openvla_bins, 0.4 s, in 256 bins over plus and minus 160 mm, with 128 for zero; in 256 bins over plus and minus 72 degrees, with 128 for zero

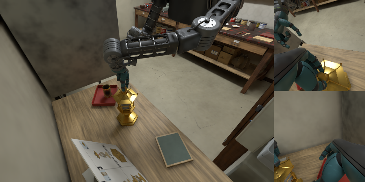R -89 -163 825, 11 99 -5, -99 10 -8, 42, tips 15 8 124, 15 85 126, 7 44 74, -10 40 66. L -65 -18 680, -1 90 45, -12 44 -89, 21, tips 17 -30 124, 24 -65 125, 6 -66 125, -10 -43 56. Camera 690, -2 -75 -66

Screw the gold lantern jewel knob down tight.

128 128 128 128 128 128 112 128 128 128 128 128 128 128 128 128 128 128 128 128 128 128 128 140 139 15 128 121 125 128 131 127 128 132 127 128 128 128
